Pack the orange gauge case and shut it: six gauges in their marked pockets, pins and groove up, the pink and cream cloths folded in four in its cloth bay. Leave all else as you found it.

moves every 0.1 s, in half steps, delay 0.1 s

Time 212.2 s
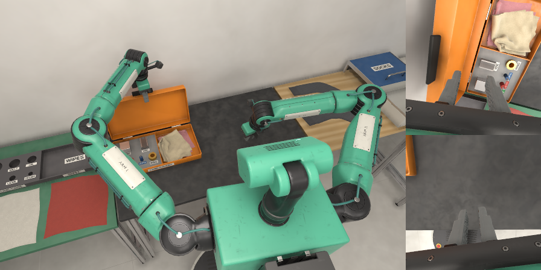C553 R554735428491598517589501545030e650671416 L428710472498600508530509405040e411660374

R557494500494498498500 L471510583
R530498500 L475518574
R510498500 L483516550
L492508521
L498500503
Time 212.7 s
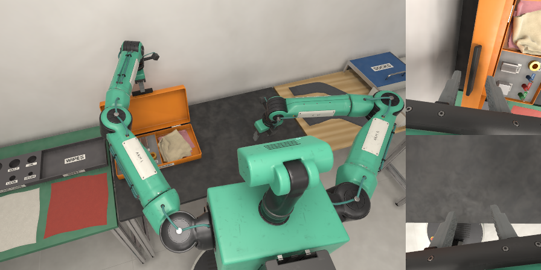C553 R560735428491598515589501546055e657672412 L423714486498600508529509405040e425667388

hold
hold
L501500498500500500500
hold
R498500499 L501498496
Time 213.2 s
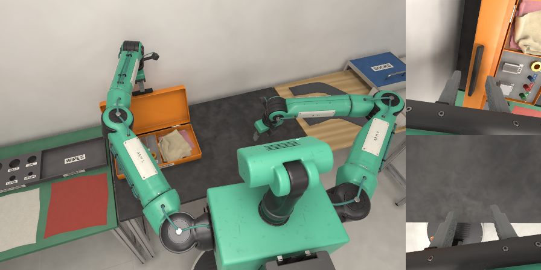C553 R560735428491598515589501546055e657672412 L423714486497600509529509405040e425667388

Le509496504
hold
hold
hold
hold
L497512490500500500496
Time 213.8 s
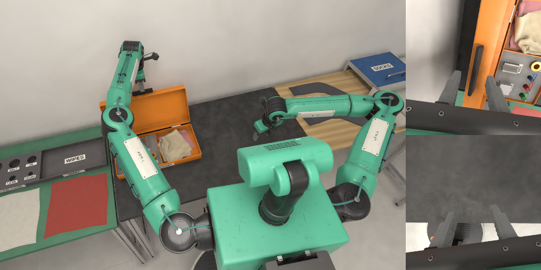C553 R560735428491598515589501546055e657672412 L423714486497600509530509405040e426666387

L492524484
L491526488
L498520496
L502508497
L503500492502500501481
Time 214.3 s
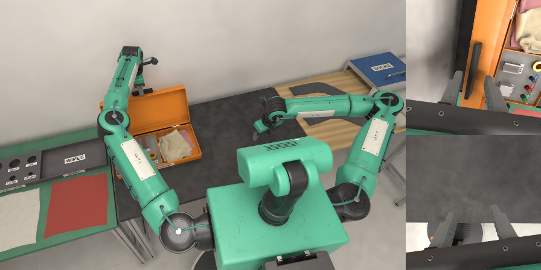C553 R559735428491598515589501546055e657672412 L421720485497600509530509405036e422668386

L504494488
L504496485503500500500
hold
hold
L501498496
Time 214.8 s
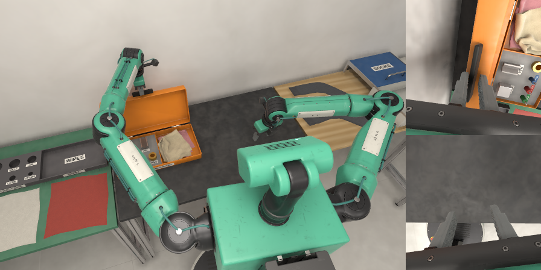C553 R560735428491598515589501546055e657672412 L422719483497599511530511405017e419667383

hold
hold
L505492484505500504500
L508488469511500506500
L513486450516500505500
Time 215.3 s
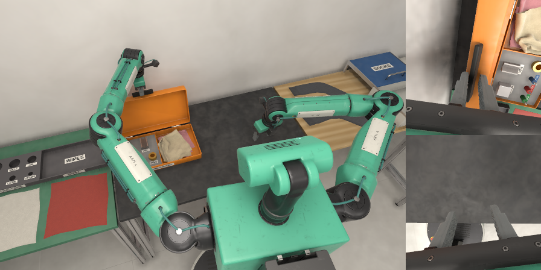C553 R560735428491598515589501546055e657672412 L423718479494599516529517406017e414665379

L517486433521500506500e436478425
L523490422525500506500e435480417
L526496417525502506500e437494413
L528504416525502506500e446502418
L528510416527500507500
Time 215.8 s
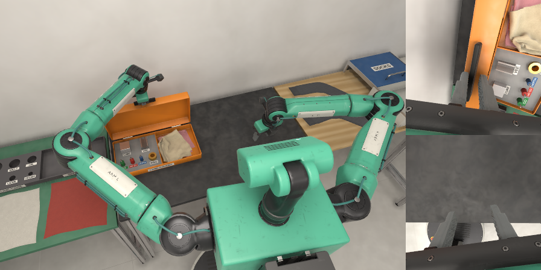C553 R560735428491598515589501546055e657672412 L430717458488591540527541413017e396662354

L526518417527500507500
L527524420526500509500
L526532422526500509500
L523538425527502507500
L522544429525502506500e477536451
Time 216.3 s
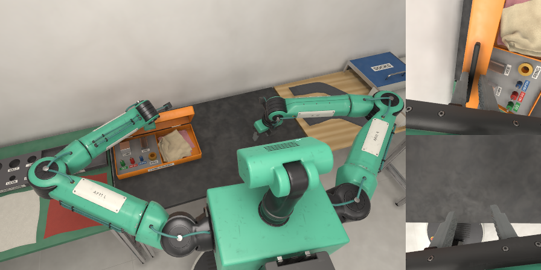C553 R560735428491598515589501546055e657672412 L435725439481578560523563426017e386670335

L522550434524500508500
R501500498 L522556437526500509500
L519560442528500509500
L517564448528500509500
L515566454527500507500
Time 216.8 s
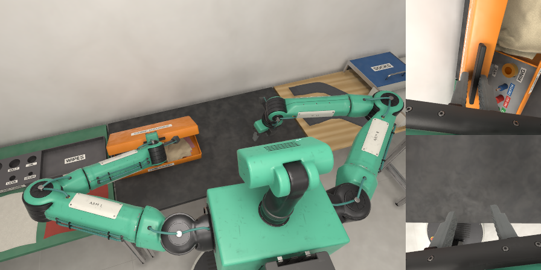C553 R559735428491598515589501546055e656672412 L440741422476559577517581444017e382682326

L514568461526502509500
Re499502502 L512566467524502508500e501564508
L511556476522500507500e501566506
L507550480518500506500
L505538486515500506500
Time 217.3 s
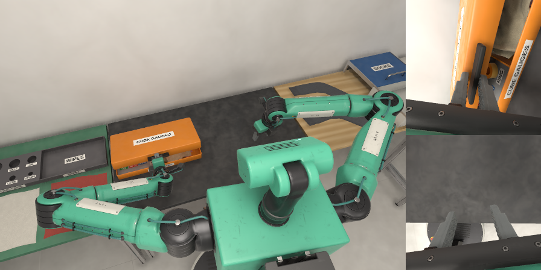C553 R559735428491598515589501546055e656672412 L443758414473540588512592462017e382698328

L504530491512500504500
L502524494509500502500
L502516497506502502500
L502512497503500502500e501520498
L501508496503500502500
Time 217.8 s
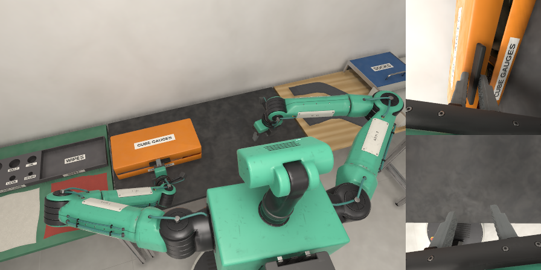C553 R559735428491598515589501546055e656672412 L444765413472532590510595469017e384704330

L500506497
L501502498503500500500
L501502498
L501502498502500501500
L501502498
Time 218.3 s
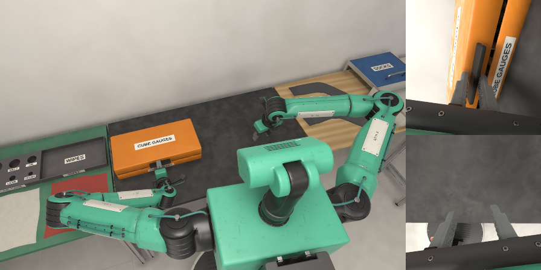C553 R559735428491598515589501546055e656672412 L444767412472530591509595471017e384706330

L501502498502500501500
L501502498
L501502498
L501502498
hold
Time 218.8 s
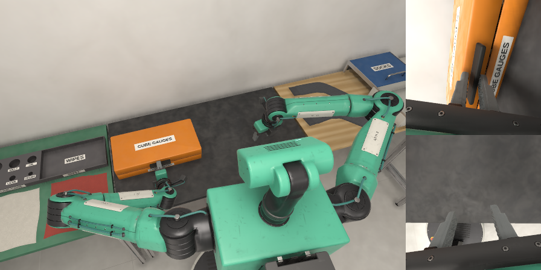C553 R559735428491598515589501546055e656672412 L444768412472530591509595472017e384707330

L501502498502500501500
L501502498
hold
hold
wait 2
L508494476488500496513
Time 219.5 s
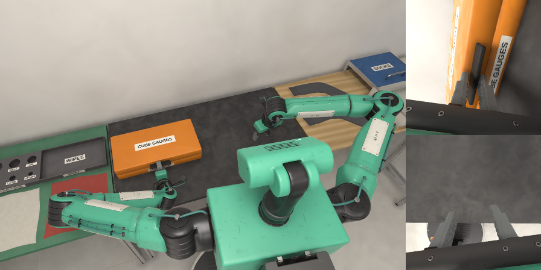C553 R559735428491598515589501546055e656672412 L444769412472529591508596472017e384707331

L513486460474500491500
L507476470460498487500
L503468490449500485500
L503466500445500484500
L503462500448500483500e497444500
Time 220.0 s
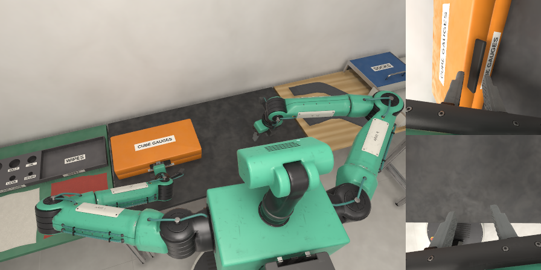C553 R559735428491598515589501546055e656672412 L445762407477564573519577438030e381696323

L501450498449500485500e496446505
L498436499451498486500
L501420498449498485500
L503410500450500483530
L504424498458500486500
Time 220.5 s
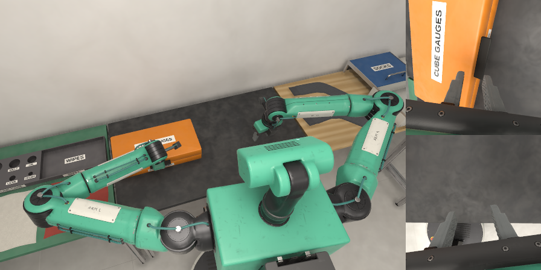C553 R559735428491598515589501546055e656672412 L445741407490594532528534410055e382683326

L502444497470500490500
L501470498484500495500
hold
hold
hold
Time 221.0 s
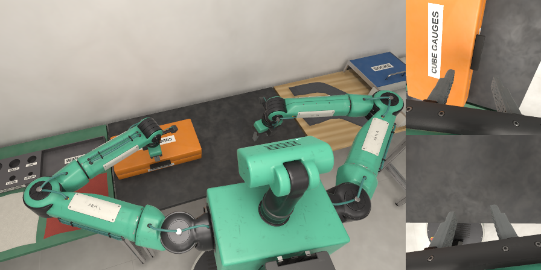C553 R559735428491598515589501546055e656672412 L445736407494597522528523407060e383680329

hold
hold
L501500498
hold
hold
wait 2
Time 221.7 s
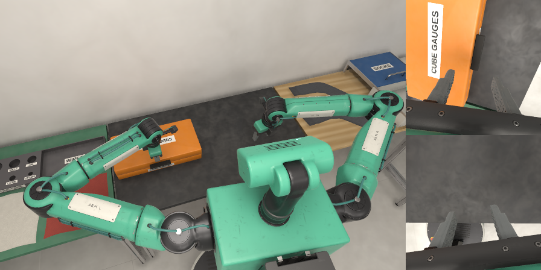C553 R559735428491598515589501546055e656672412 L445736407493597522528523407060e383680329

hold
hold
hold
hold
hold
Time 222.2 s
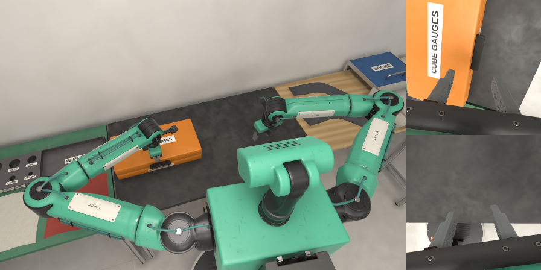C553 R559735428491598515589501546055e656672412 L445736407493597522528523407060e383680329

done
